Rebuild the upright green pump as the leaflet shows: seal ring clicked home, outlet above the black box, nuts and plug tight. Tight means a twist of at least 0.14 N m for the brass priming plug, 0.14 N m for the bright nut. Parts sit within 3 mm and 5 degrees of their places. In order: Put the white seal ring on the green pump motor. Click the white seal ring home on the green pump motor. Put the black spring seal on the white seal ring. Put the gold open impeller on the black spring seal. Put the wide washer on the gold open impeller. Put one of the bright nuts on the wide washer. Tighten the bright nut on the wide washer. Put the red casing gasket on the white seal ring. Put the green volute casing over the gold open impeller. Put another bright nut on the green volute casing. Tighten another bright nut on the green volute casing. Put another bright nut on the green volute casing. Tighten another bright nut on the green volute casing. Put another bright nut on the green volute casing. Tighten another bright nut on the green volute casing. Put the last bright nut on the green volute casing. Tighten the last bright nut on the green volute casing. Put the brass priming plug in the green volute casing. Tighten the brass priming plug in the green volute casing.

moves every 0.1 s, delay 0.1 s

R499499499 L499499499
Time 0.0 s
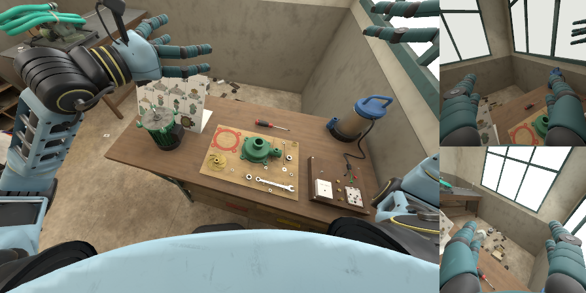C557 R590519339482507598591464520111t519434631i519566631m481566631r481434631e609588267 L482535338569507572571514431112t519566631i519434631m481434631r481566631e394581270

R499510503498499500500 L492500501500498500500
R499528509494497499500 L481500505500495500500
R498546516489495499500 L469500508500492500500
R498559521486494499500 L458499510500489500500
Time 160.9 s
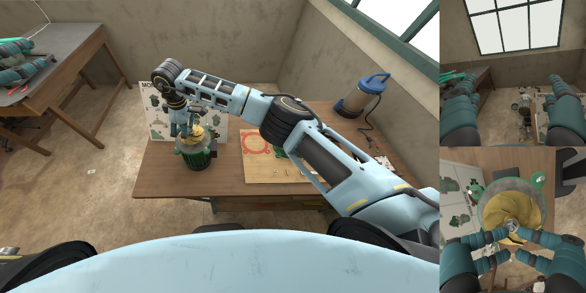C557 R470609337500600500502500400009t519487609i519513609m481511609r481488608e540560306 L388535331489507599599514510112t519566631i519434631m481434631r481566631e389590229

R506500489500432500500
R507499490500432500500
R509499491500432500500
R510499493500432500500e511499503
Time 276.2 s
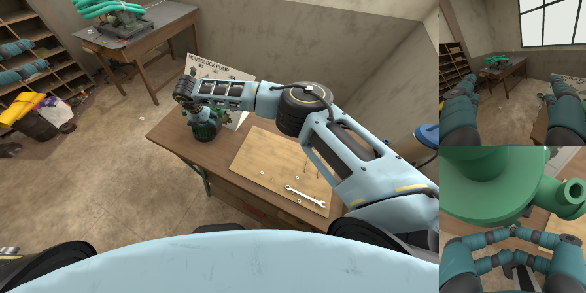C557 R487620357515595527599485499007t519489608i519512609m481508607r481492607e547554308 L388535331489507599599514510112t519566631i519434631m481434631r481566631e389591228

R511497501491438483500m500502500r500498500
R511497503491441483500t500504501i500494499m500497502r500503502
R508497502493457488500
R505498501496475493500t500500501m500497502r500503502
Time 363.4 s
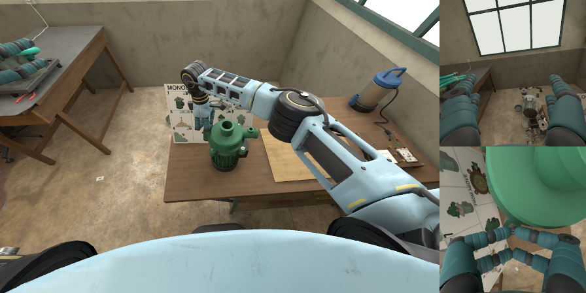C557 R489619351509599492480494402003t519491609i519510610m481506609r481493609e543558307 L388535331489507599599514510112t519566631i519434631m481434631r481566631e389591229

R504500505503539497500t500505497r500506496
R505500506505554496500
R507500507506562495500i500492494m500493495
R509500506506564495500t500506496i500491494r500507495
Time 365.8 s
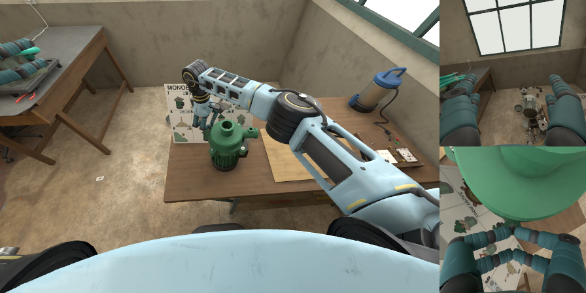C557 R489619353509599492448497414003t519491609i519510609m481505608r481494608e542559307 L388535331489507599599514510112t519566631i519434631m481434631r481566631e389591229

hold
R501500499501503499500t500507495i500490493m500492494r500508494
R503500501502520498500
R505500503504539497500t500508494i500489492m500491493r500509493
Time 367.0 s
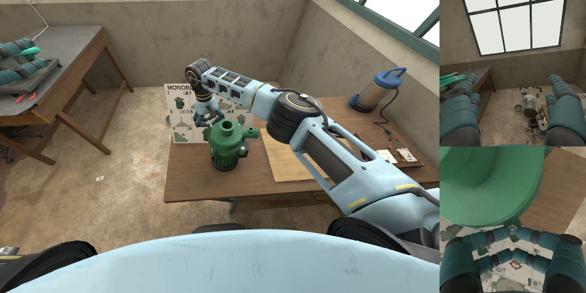C557 R491619354509599491414503449008t519488610i519512609m481508609r481491608e542559307 L388535331489507599599514510112t519566631i519434631m481434631r481566631e389591229

R494499490494435506500t500501500i500499500m500503500r500498500
R496499490494438505500t500505500i500495500m500495501r500504501
R498499492496455504500m500495501
R500499495t500501500i500495500
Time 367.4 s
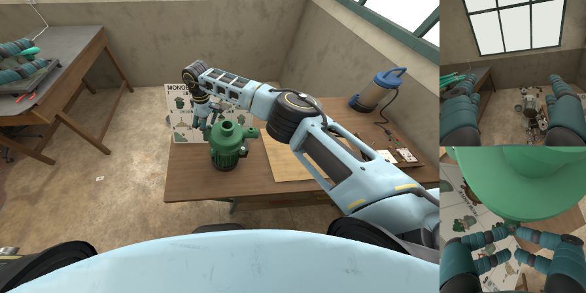C557 R489619352509599492459496409007t519488610i519512609m481509609r481490609e542559307 L388535331489507599599514510112t519566631i519434631m481434631r481566631e389591229

R501500497499489501500t500503498i500496497m500497497r500503497
R502501499500499500500t500503497i500496496m500497496r500503496
R503501502502519499500t500505497i500494496m500495495r500505496
R504500505504539497500i500493496
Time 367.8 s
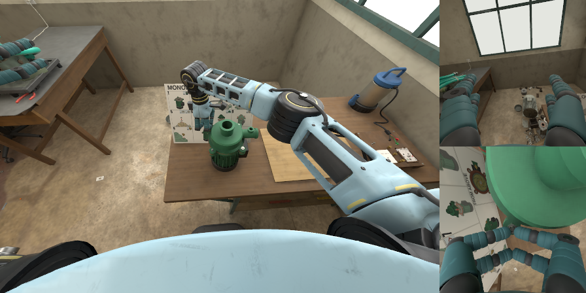C557 R489619351510599492479494402003t519490609i519510609m481506609r481493608e543559307 L388535331489507599599514510112t519566631i519434631m481434631r481566631e389591229

R506500507505554496500m500494496r500506496
R508500507506562495500t500506497i500492495
R509500506506565495500t500506496m500493495r500507495
R510500504506562495500t500505497i500493496m500495497r500505497
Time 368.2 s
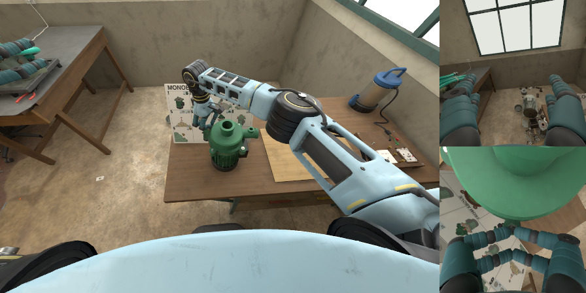C557 R490619353509599492437499423003t519490609i519510609m481505608r481494608e542558307 L388535331489507599599514510112t519566631i519434631m481434631r481566631e389591229

R508500502505546497500t500502499i500498499m500498499r500502499
R505500500503523498500t500499500i500501500m500501500r500499500
R500500498500492501500t500497500i500504501m500503500r500497500
R496500496497465503500i500504500
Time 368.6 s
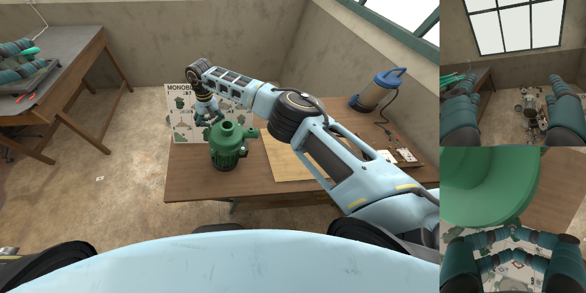C557 R492619355509599492406506467003t519490610i519510609m481506609r481493609e543559307 L388535331489507599599514510112t519566631i519434631m481434631r481566631e389591229

R494500494495447505500t500497500
R494500492494438505500t500500499i500501500m500504500r500497500
R495499490494435505500i500499500
R496499490495438505500t500505500i500495500m500495500r500504501
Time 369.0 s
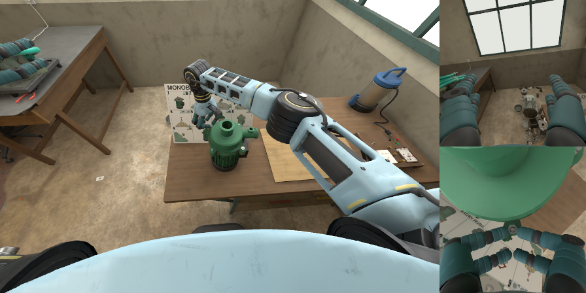C557 R490619353509599492437499423009t519487609i519513609m481510609r481490609e542558307 L388535331489507599599514510112t519566631i519434631m481434631r481566631e389591229

R498499492496455504500t500505500m500495500
Rt500505500i500495500
R501500497499489501500t500502498i500496497m500497497r500503497
R501501498500499500500t500502497i500495496m500497496r500503496
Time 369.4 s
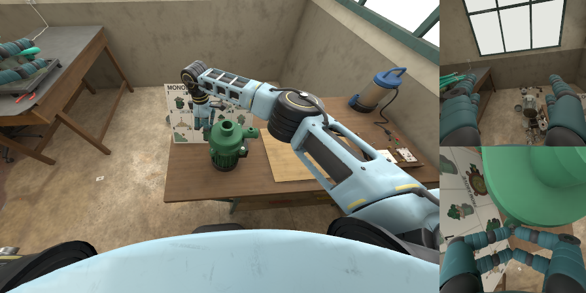C557 R489619351509599492477494403003t519491610i519510610m481507609r481493610e543558307 L388535331489507599599514510112t519566631i519434631m481434631r481566631e389591229

R502501501502518499500t500504497i500493495m500494496r500505496
R504500505504539497500i500492495r500506496
R506500507505554496500
R507500507506562495500t500506497i500491495m500494496r500506496
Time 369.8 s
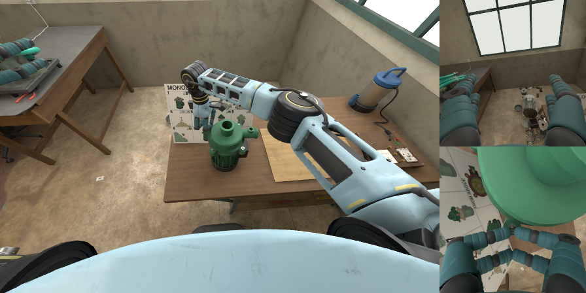C557 R489619352509599492458497409003t519491609i519510609m481505608r481494608e542558307 L388535331489507599599514510112t519566631i519434631m481434631r481566631e389591229

R509500506506564495500t500506496i500491494m500493495r500507495
R510500504506562495500t500505497i500493495m500495496r500505496e501505500
R508500502504546497500t500502499i500498499m500498499r500502499
R505500500502524498500t500499500i500502500m500501500r500499500
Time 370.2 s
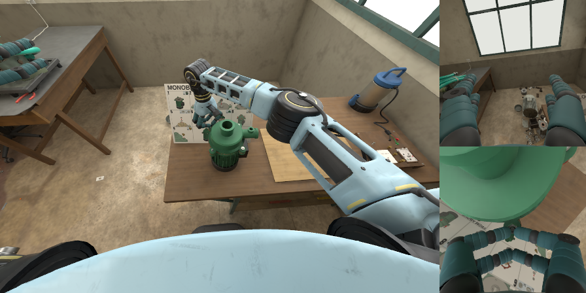C557 R491619354509599492411505456003t519490610i519509609m481505608r481494608e543559307 L388535331489507599599514510112t519566631i519434631m481434631r481566631e389591229

R500500498500492501500t500497499i500504500m500504500r500497500
R496500496497465503500
R494500494495446505500t500498500m500503500r500497500
R494500492494438505500i500500501m500503500r500497500
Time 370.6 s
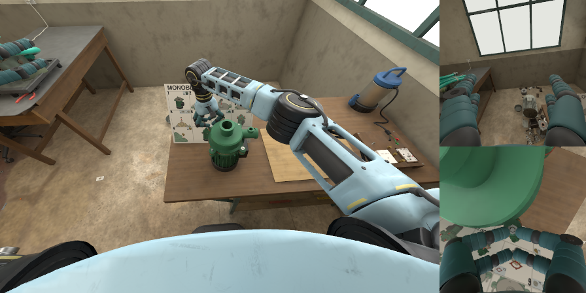C557 R491619354509599492414504449008t519488609i519513609m481509608r481491608e542559306 L388535331489507599599514510112t519566631i519434631m481434631r481566631e389591229

R495500490494435505500i500499500
R496499490495438505500t500505500i500495500m500496501r500505501
R498499492496455504500i500495500r500505501
Rt500505500i500499500r500505500
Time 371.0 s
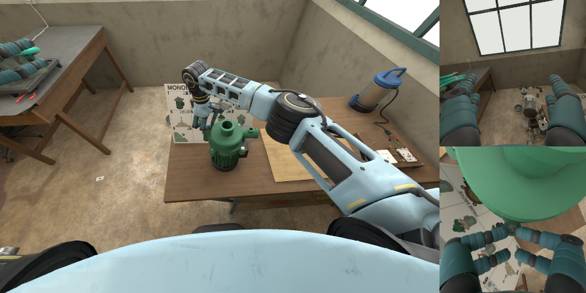C557 R489619352510599492459496409007t519488609i519512609m481510609r481490609e542559307 L388535331489507599599514510112t519566631i519434631m481434631r481566631e389591229

Rt500503498i500496497m500496497r500504497
R501501498500499500500t500503497i500495496r500504496
R502501501502518499500t500504497i500492495m500495496r500505496
R503500504504539497500m500495496r500506496
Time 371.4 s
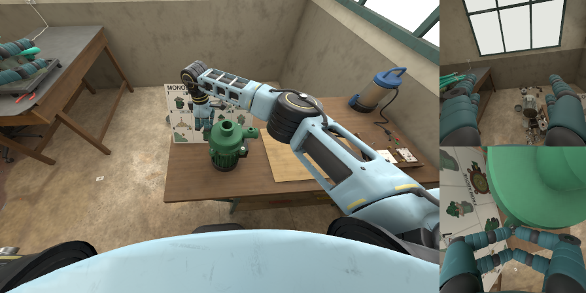C557 R489619351510599492479494402003t519491609i519510609m481506608r481494608e542559307 L388535331489507599599514510112t519566631i519434631m481434631r481566631e389591229

R505500506505555496500t500505497i500492495m500494496
R507500507506562495500i500491495r500506496
R509500506506565495500
R509500505506562495500t500505497i500493496
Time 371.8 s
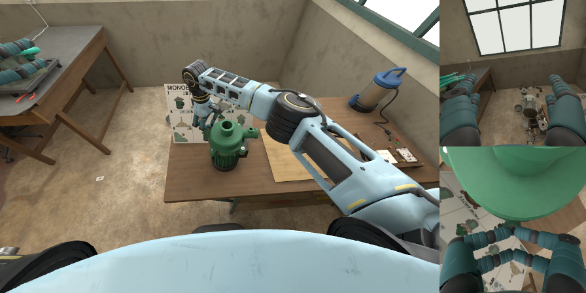C557 R490619353509599491430500428003t519491609i519510609m481506608r481495608e542559306 L388535331489507599599514510112t519566631i519434631m481434631r481566631e389591229

R508500503505546496500t500502499i500498499m500498499r500502499
R505500501503527498500t500499500i500502500m500501500r500499500
Rt500497499i500504500m500503500r500497500
hold
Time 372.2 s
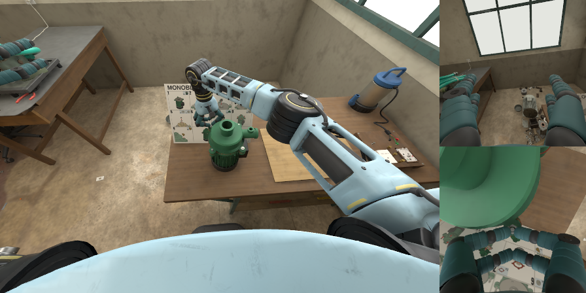C557 R492619355509599492405506469004t519490610i519510609m481507609r481493609e543559307 L388535331489507599599514510112t519566631i519434631m481434631r481566631e389591229

Ri500502500
Rm500503500r500496500
Ri500499500
hold
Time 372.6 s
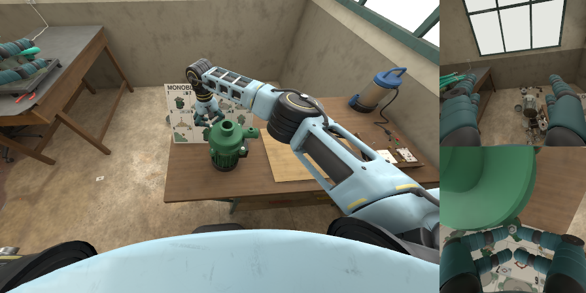C557 R492619355509599492405506471009t519487609i519513609m481510608r481490608e543559307 L388535331489507599599514510112t519566631i519434631m481434631r481566631e389591229

R501499498500496500500m500502500
R498500497498480502500t500501500
R496500495497461503500
R494500494495446505500
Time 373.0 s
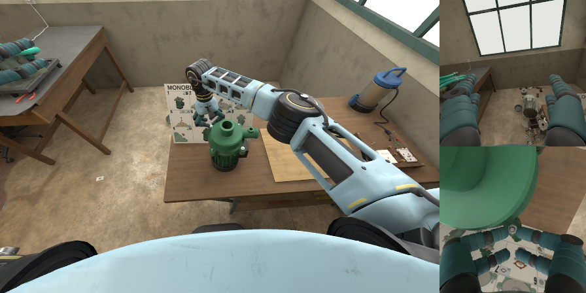C557 R492619355509599492406506465008t519488609i519512609m481512609r481488609e543559307 L388535331489507599599514510112t519566631i519434631m481434631r481566631e389591229

R494499492495438505500
R495499490494435505500
R496499490494438505500t500505500i500495500m500496500r500505500
R498499492496455504500
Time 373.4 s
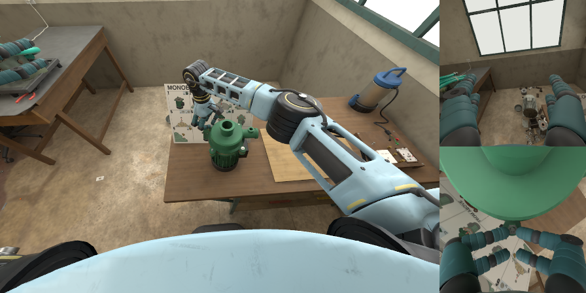C557 R489619352509599492451497413007t519488609i519512609m481512609r481488609e542559307 L388535331489507599599514510112t519566631i519434631m481434631r481566631e389591229

Rt500499500i500499500m500496500
R501500497499489501500i500501500m500496501r500505501
R501501498500499500500t500498500m500496501
R502500502502518499500t500505498i500494497m500496497r500504497
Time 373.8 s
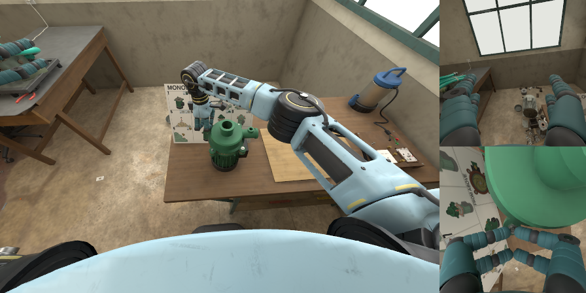C557 R489619351509599492480494402004t519489609i519510609m481508609r481493609e543559307 L388535331489507599599514510112t519566631i519434631m481434631r481566631e389591229

R504500505504539497500t500512492i500484488m500487487r500513487
R506500507505554496500t500513490i500482484m500484483r500515483
R508500507506562495500m500486486r500514485
R509500506506564495500i500481483m500486487r500514486
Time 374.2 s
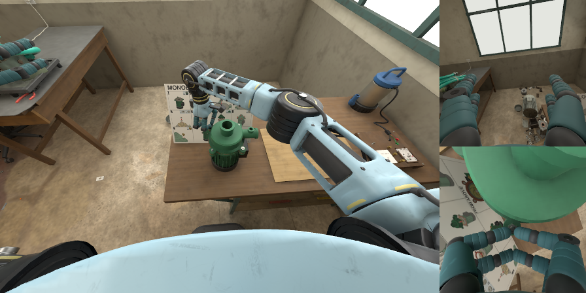C557 R489619353509599492451497413003t519490609i519510609m481506607r481496607e542559307 L388535331489507599599514510112t519566631i519434631m481434631r481566631e389591229

R510499505506562495500t500510492i500485488m500489490r500511490
R508500502504546496500t500504497i500495496m500496497r500504497
R505500500502524498500t500499500i500501500m500501500r500499500
R500500498500492501500t500497500i500503501m500503500r500497500
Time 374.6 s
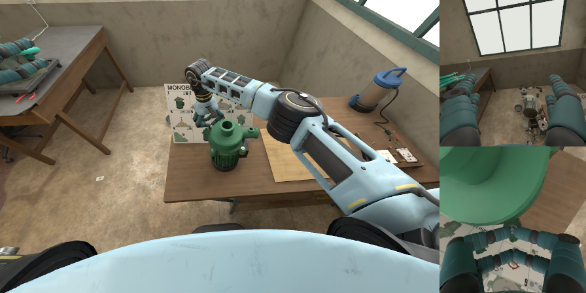C557 R492619355509599491407506465003t519490609i519509608m481506607r481495607e543559307 L388535331489507599599514510112t519566631i519434631m481434631r481566631e389591229

R496500495497464503500i500503501
R494500493495446505500t500498500
R494499492494438505500t500501500
R495499491494436505500t500501500m500502501r500496501
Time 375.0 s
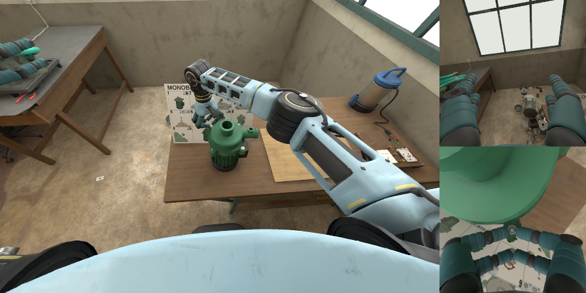C557 R491619354509599492419503442008t519487609i519512609m481509607r481493607e542559307 L388535331489507599599514510112t519566631i519434631m481434631r481566631e389591229

R496499490495438505500t500505500i500495500m500497502r500503502
R498499492496455504500t500505500
Rt500501500i500499500
R501500497499489501500t500503497i500495496m500497497r500503497
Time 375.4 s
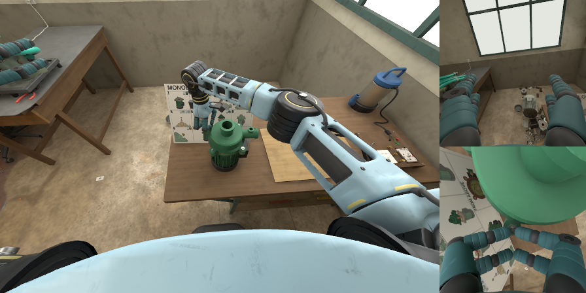C557 R489619352509599492471495404003t519490610i519510610m481508609r481493609e543558307 L388535331489507599599514510112t519566631i519434631m481434631r481566631e389591229

R501501498500499500500m500496496r500503496
R502500501502518499500t500505498i500493496m500495496r500505496
R504500505504539497500t500505498i500493496m500495497
R505500507505554496500t500505497i500492495m500494496r500506496
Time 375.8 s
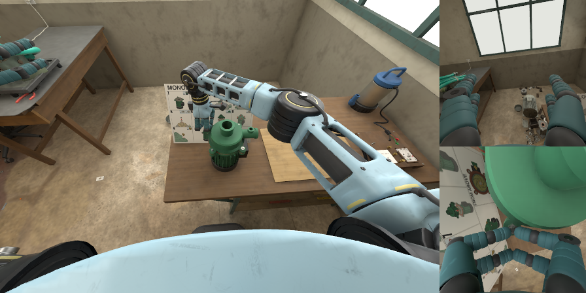C557 R489619352509599492471495404003t519491609i519510609m481506608r481494608e542558307 L388535331489507599599514510112t519566631i519434631m481434631r481566631e389591229

R507500507506562495500t500506496i500491494
R509500506506565495500e499505499
R509500504506562495500t500505496i500493495r500505496
R508500502505546497500t500502499i500498499m500498499r500502499
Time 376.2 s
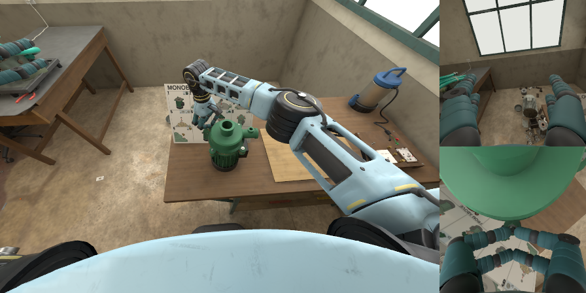C557 R490619354509599492424502435003t519491610i519510609m481506608r481495608e542558307 L388535331489507599599514510112t519566631i519434631m481434631r481566631e389591229

R505500500503523498500t500499500i500501500m500501500r500499500
R500500498500492501500t500497500i500504501m500503500r500497500
R496500496497465503500m500503500
R494500494495447504500
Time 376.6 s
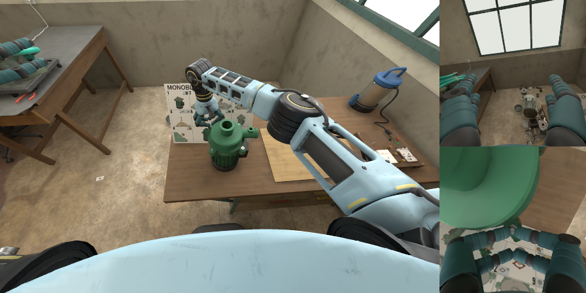C557 R492619355509599492407506464004t519490609i519510609m481508608r481493609e543559307 L388535331489507599599514510112t519566631i519434631m481434631r481566631e389590229

R494500492494439505500i500501500r500499500
R495500491494436505500m500502500r500498500
R496499490494438505500t500506500i500494500m500496501r500504501
R498499492496455504500
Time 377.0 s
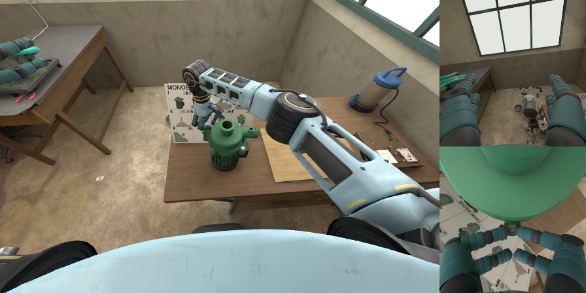C557 R489619352509599492451497413009t519488610i519513610m481510608r481491608e542559307 L388535331489507599599514510112t519566631i519434631m481434631r481566631e389590229

Rt500504499i500499499
R501500497499489501500t500503497i500495496m500497497r500503497
R501501498500499501500t500503497m500496496r500503496
R502500501502518499500t500504498i500493496m500495496r500505496
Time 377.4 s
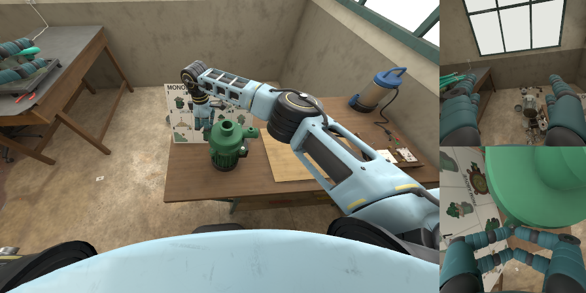C557 R489619351509599492479494402003t519491609i519511609m481507610r481494610e543559307 L388535331489507599599514510112t519566631i519434631m481434631r481566631e389590229

R503500504504538497500t500505497m500495496r500505496
R505500506505554496500i500492495m500494496r500506496
R507500507506562495500r500506496
R509500506506565495500t500506496i500491494m500493495r500507495
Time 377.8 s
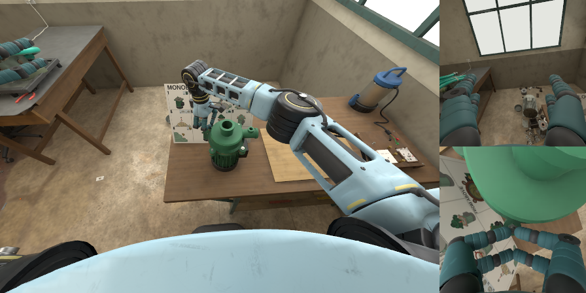C557 R489619353509599492444498417003t519491610i519510609m481506608r481495608e542559307 L388535331489507599599514510112t519566631i519434631m481434631r481566631e389590229

R509500505506562495500t500505497i500493496m500495497r500505497
R508500503505546496500t500502499i500498499m500498499r500502499
R505500500503523498500t500499500i500501500m500501500r500499500
R500500498499492501500t500497500i500504501m500503500r500497500
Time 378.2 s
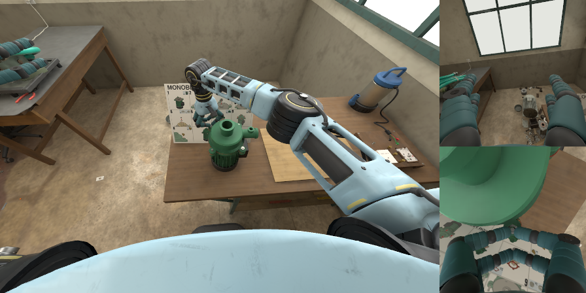C557 R491619355509599492408505461003t519490610i519510609m481506609r481495608e543559307 L388535331489507599599514510112t519566631i519434631m481434631r481566631e389590229

R496500496497465503500i500504500m500503499r500497499
R494500494495447504500t500497500
R494500492495438505500i500500499
R495499490494435505500i500499500m500502500r500498500
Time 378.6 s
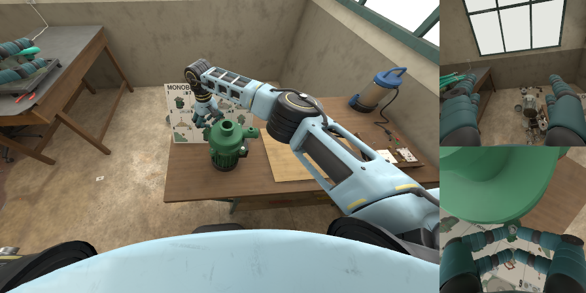C557 R490619354509599492424502435009t519487610i519513609m481509608r481491608e542559306 L388535331489507599599514510112t519566631i519434631m481434631r481566631e389590229

R496499490494438505500t500501500m500502501r500497501
R498499492496455504500
R500499495498474503500
R501499497t500500499
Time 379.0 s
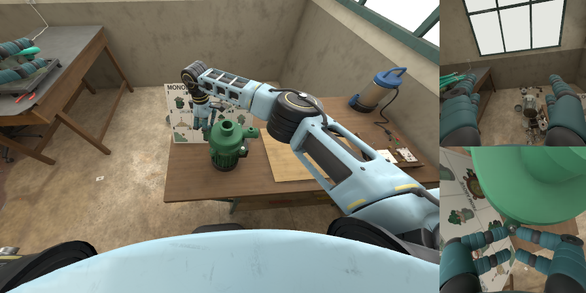C557 R489619351509599492475494403008t519488610i519512609m481511609r481489609e543559307 L388535331489507599599514510112t519566631i519434631m481434631r481566631e389590229

hold
Rm500501500
hold
Rt500505500i500495500m500495500r500505500
Rm500495500
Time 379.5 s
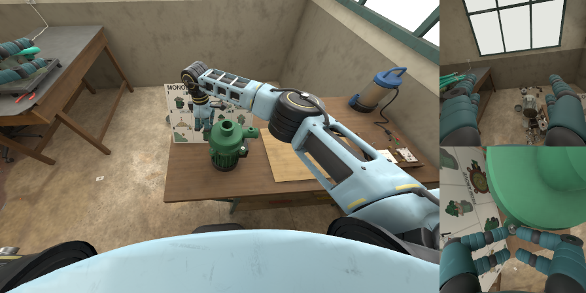C557 R489619351509599492481494402008t519488609i519512609m481512609r481489609e543559307 L388535331489507599599514510112t519566631i519434631m481434631r481566631e389590229

Rt500505500i500495500
Rt500499500i500501499m500495500r500504500
R501501499500503500500t500506494i500489491m500491493r500508493
R502501502502520498500t500512488i500481481m500484483r500516483
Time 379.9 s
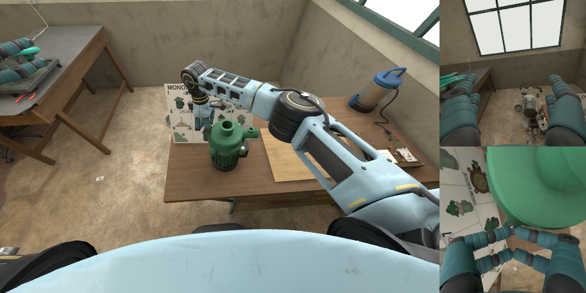C557 R489619351509599492481494402003t519491610i519510610m481507609r481493609e543558307 L388535331489507599599514510112t519566631i519434631m481434631r481566631e389590229

R504500505503539497500t500516484i500476474m500480475r500521475
R505500507505554496500m500481478r500520478
R507500507506561495500t500517484
R509500506506564495500r500519480
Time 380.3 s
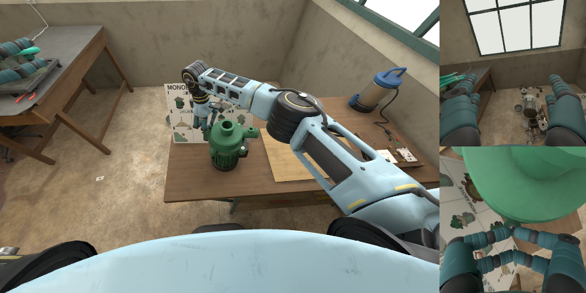C557 R489619353509599491450497413002t519491609i519510609m481504606r481495606e542558307 L388535331489507599599514510112t519566631i519434631m481434631r481566631e389590229

R510500505506562495500t500513488i500481481m500485485r500515485
R508500503505546496500t500505496i500493495m500494496r500506496
R505500500503523498500t500499500i500501500m500501500r500499500
R500500498499492500500t500497500i500503501m500503500r500497500
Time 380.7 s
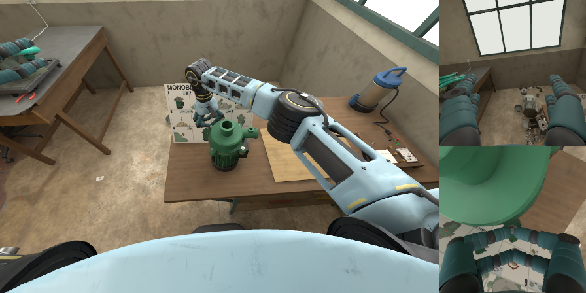C557 R492619355509599492407505465003t519490609i519509608m481505607r481495607e543559307 L388535331489507599599514510112t519566631i519434631m481434631r481566631e389590229

R496500496497465503500m500502499r500498499
R494500494495447504500t500498500
R494499492495438505500t500500499i500502500
R495499490494435505500t500501500
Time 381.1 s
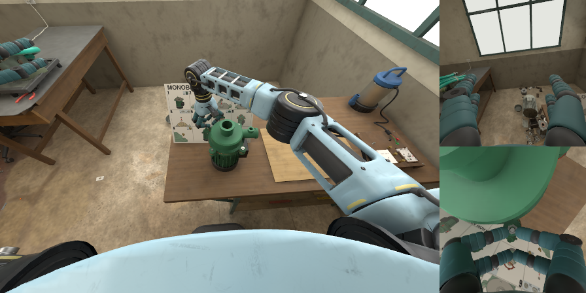C557 R490619354509599492424501435008t519487609i519512609m481508607r481492606e542558307 L388535331489507599599514510112t519566631i519434631m481434631r481566631e389590229

R496499489494438505500t500505500i500495500m500497503r500502503
R498499492496455504500i500495500
Rt500505500i500495500m500497502r500503502
R501500497t500502498i500496497m500497498r500503498
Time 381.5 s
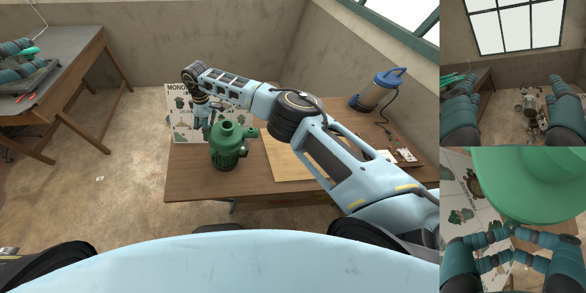C557 R489619351509599492475494403003t519490609i519510610m481506609r481493609e543558307 L388535331489507599599514510112t519566631i519434631m481434631r481566631e389590229

R502501498500499500500t500502497i500495495m500497496r500503496
R502501501502519499500t500505496i500492494m500494495r500506495
R504500505503539497500
R506500507505554496500
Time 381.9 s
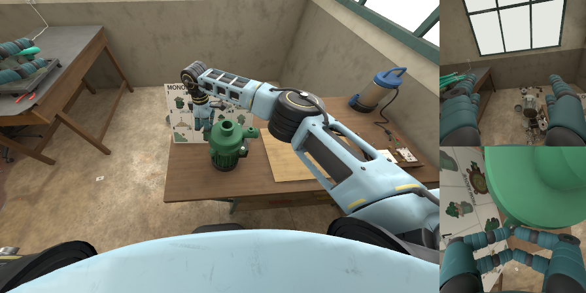C557 R489619352509599492471495405003t519490609i519510609m481506608r481494608e543558307 L388535331489507599599514510112t519566631i519434631m481434631r481566631e389590229

R507500507506561495500t500506497i500491495m500493496r500507496
R509500506506564495500t500507496i500490494m500493495r500507495e499504499
R509500505506562495500t500505497i500492495m500494496r500506496e501506498
R508500503505546496500t500502498i500497498m500498499r500502499e501505499
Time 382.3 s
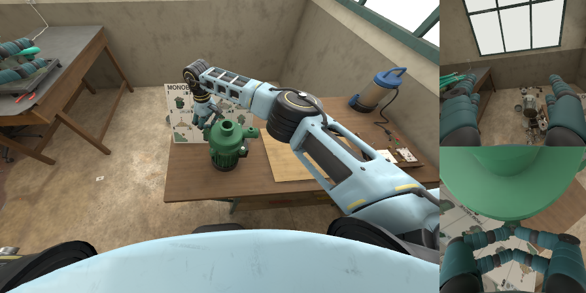C557 R491619354509599492419503442004t519490610i519510610m481505608r481494608e542559307 L388535331489507599599514510112t519566631i519434631m481434631r481566631e389591229

R505501501503527498500t500499499i500501499m500501500r500499500e501502500
Rt500497499i500503499m500503499r500497499
Ri500503500m500503499r500497499
hold
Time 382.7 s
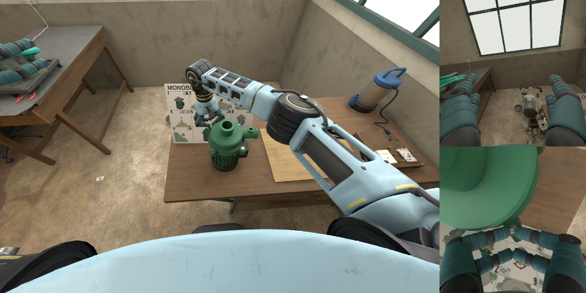C557 R492619355509599492405506469006t519489609i519511609m481507609r481493609e543560307 L388535331489507599599514510112t519566631i519434631m481434631r481566631e389591229

Rt500501500i500500501m500504500r500497500
Rt500501500i500499500m500503501r500497501
hold
hold
R499499498499486501500i500501500m500501501
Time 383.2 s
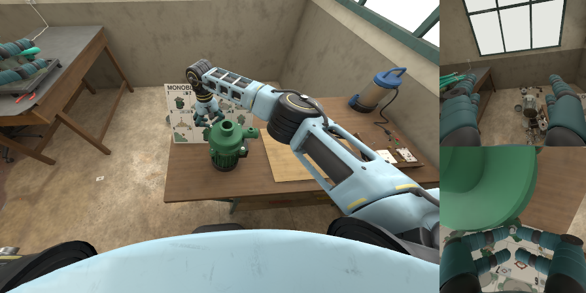C557 R492619355509599492405506470008t519488609i519512609m481511609r481489609e543560307 L388535331489507599599514510112t519566631i519434631m481434631r481566631e389591229

R497500496497471502500m500501500
R495500495496459503500
R495500494496453504500m500501500
R495499493496452504500r500499500
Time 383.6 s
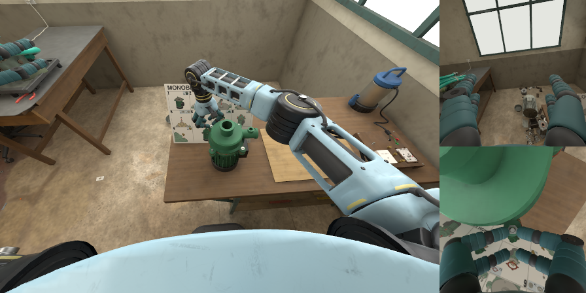C557 R491620354510599492418503443009t519488609i519513609m481512609r481488609e542559306 L388535331489507599599514510112t519566631i519434631m481434631r481566631e389591229

R496499493496454504500
R498499494497466503500
Rt500505500i500495499m500495500r500505500
Rr500505500
